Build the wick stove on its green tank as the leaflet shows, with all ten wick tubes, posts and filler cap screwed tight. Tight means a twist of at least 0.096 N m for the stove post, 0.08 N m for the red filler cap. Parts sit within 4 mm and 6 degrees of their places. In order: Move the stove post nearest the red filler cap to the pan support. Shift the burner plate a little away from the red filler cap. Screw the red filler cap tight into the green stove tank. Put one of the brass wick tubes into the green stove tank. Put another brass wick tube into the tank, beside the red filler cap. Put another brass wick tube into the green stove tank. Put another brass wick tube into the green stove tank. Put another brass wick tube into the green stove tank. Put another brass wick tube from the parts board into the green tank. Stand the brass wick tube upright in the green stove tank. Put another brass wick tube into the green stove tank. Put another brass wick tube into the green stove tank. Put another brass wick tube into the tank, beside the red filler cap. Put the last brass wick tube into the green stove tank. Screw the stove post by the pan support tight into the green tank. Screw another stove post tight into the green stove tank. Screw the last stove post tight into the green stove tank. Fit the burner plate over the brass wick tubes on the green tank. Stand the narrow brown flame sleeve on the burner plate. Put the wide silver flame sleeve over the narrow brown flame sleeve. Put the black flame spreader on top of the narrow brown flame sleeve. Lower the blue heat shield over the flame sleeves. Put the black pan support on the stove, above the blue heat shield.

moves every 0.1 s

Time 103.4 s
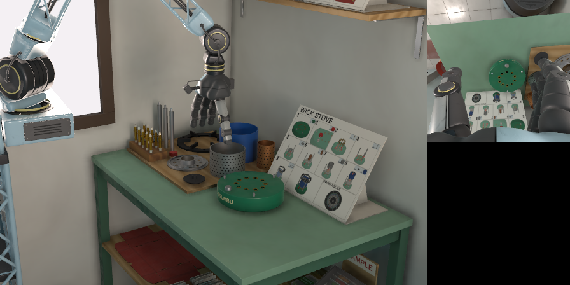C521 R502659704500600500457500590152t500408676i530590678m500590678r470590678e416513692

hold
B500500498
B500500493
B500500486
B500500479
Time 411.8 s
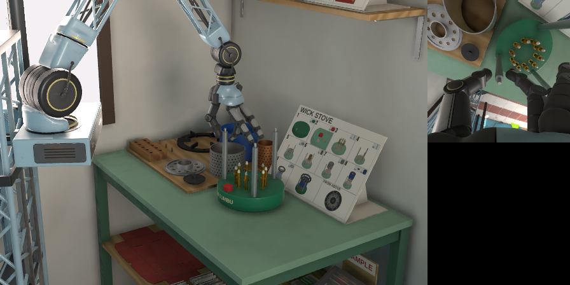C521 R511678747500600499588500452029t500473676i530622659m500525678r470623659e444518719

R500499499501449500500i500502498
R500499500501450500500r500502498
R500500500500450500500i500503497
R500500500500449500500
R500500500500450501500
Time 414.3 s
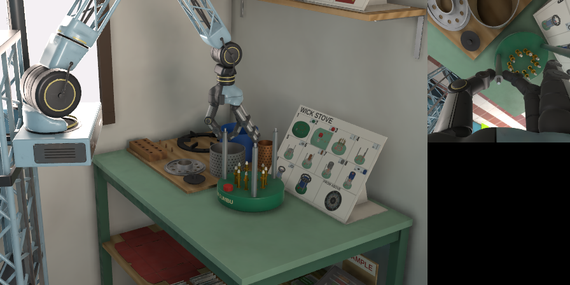C521 R512678747500600500595500469011t500482675i530604673m500516677r470608670e446518716

R499500500500549500500
R499500500500549500500e487504523
R499500500500549501500
R499500500500549501500
R499500500500549500500
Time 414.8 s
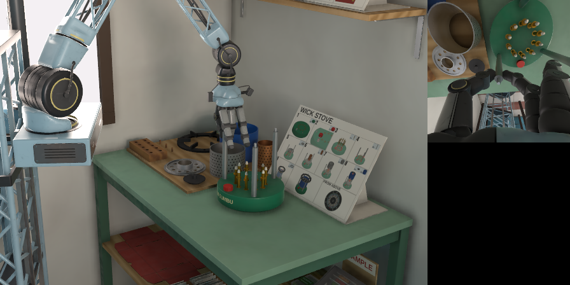C521 R512678747500600500531501405011t500482675i530604673m500516677r470608670e440520727

R499500500499546500500t500518492i500503498m500471486
R499501500499529500500t500506498i500501499m500490497
R499501500500510500500t500499500i500501500m500499500
Rm500500499
Rt500499500m500500499
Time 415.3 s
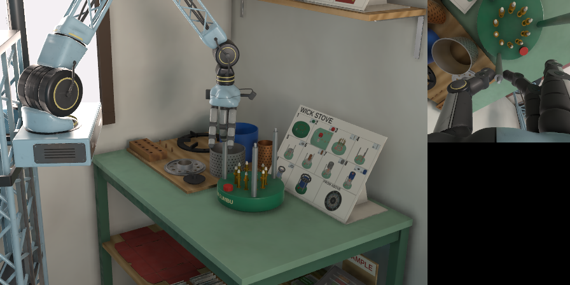C521 R511678747500600500487500401015t500480675i530603674m500518678r470608670e436522733

Ri500501500
Rt500497500i500502499m500502500r500502499
Rt500493500i500508495m500506500r500507495
Rt500492500i500513491m500507501r500511492
Rt500495500i500509493m500505501
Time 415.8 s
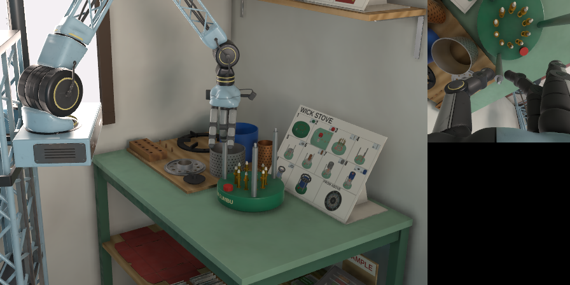C521 R511678747500600500488500401025t500475675i530610669m500523677r470614666e436522733

Ri500512490m500502501r500509492
Ri500510492r500508493
R500495500r500505496
R500486500i500509493r500505496
R499474501500501500500r500505496
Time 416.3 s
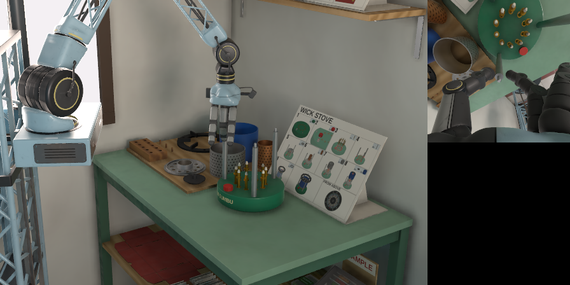C521 R511676747500600500488500401030t500473675i530622660m500526678r470621660e435520732

R496463504500502500500
R489464515500505500500t500496501i500502498m500504500
R478478529499509501500t500493501m500507500
R472497539499511501500t500490501i500502498m500510500
R470512542499512501500t500488500i500503497m500511500
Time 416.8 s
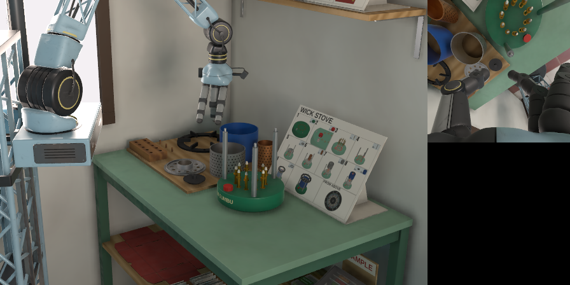C521 R503663758500600500476500403041t500467676i530622659m500532678r470625657e422515731

R470520540499513501500t500488500m500511500
R471524539499512500500t500488500m500511500
R472526539500512500500t500490500m500509500
R472528537500512500500
R474531535500511501500
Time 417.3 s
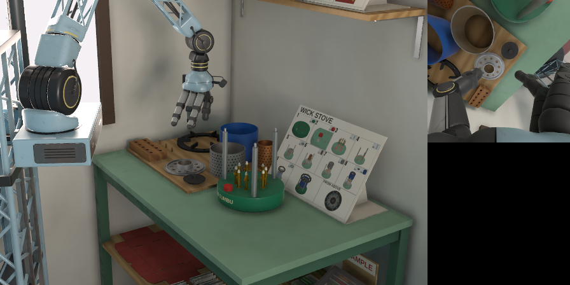C521 R489674778499600498455498411070t500453676i530622659m500546678r470625657e414523747

R476534533500509501500
R480534528501508500500
R484532521501506500500
R489531516501505500500
R491532512500504500500
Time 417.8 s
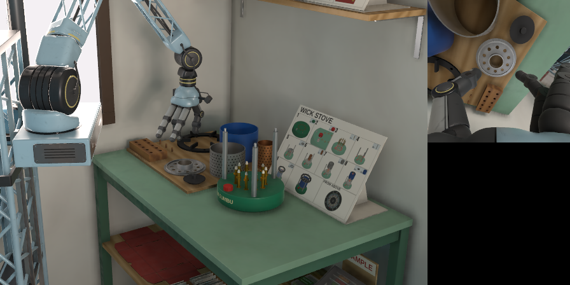C521 R477694793498600498441497419074t500450676i530622659m500547678r470625657e412535761

R494533509500503500500
R495533506
R498530503501501500500
R499525501
R499516500
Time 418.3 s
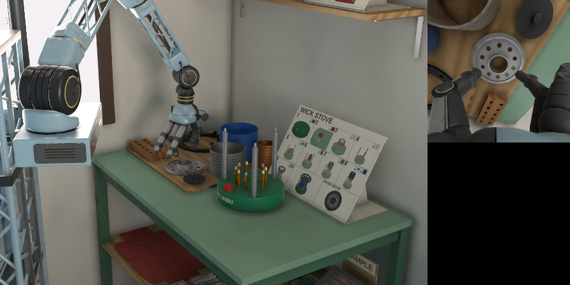C521 R475711797498600498438497421074t500450676i530622659m500547678r470625657e417546769

hold
hold
hold
R500500500
R500504500
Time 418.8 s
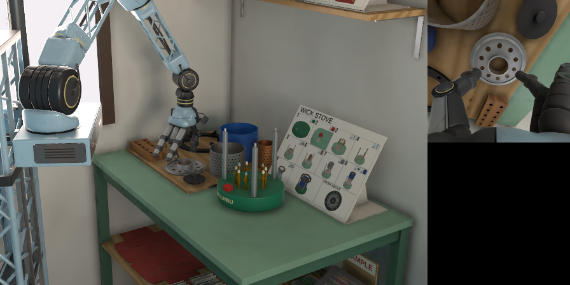C521 R475712796498600498438497421074t500450676i530622659m500547678r470625657e417547770

R500509499
R499514498
R499517499
R499518499t500503500i500502498m500496500
R500516499t500507500m500493500
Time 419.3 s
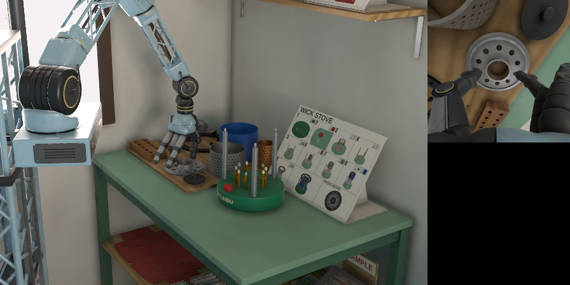C521 R474719796498600498438497421074t500450676i530622659m500547678r470625657e421552772

R500510499t500510500m500490500
R500504500t500502499m500497499
R500501500t500508498i500501499m500488497r500497503
Rt500503500i500503497m500497500r500500499
Rt500505500m500501501r500500499
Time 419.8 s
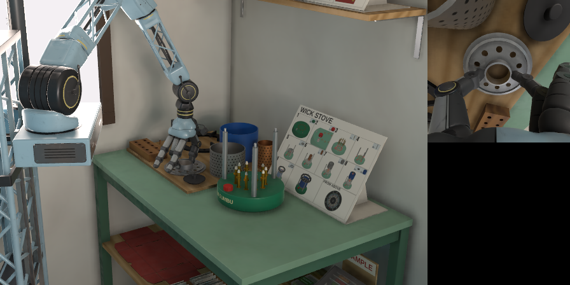C521 R474723796498600498438497421055t500459675i530621661m500537677r470623658e422553773

Rt500506499i500503498m500492499r500499501
Rt500512498i500499501m500480495r500496504
Rt500516496i500494505m500472492r500492506
Ri500492506m500474492r500492506
Rt500516496i500491507m500475493r500492506
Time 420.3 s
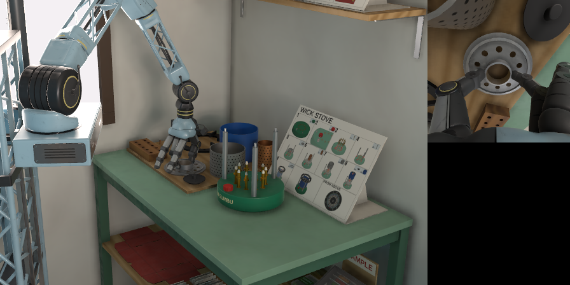C521 R474723796498600498438498421052t500460676i530616664m500535678r470616663e422553773

R500495500t500515497i500493505m500478494r500492505
R500486500t500514497i500492505m500479494r500492505
R500474499t500513497i500496503m500480495r500492505
R500461498t500512498i500495503m500481496r500492505
R502453498r500492505
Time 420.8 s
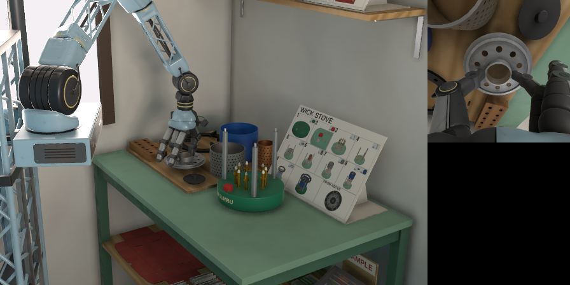C521 R474712796498600499438498421052t500460676i530607671m500536678r470605671e418546769

R503449497i500499501m500482496r500491504
R505448495t500511498i500498501r500493503
R506448493i500499501m500483496r500495502
R509449490t500510498i500499500m500484496
R512451487m500485496
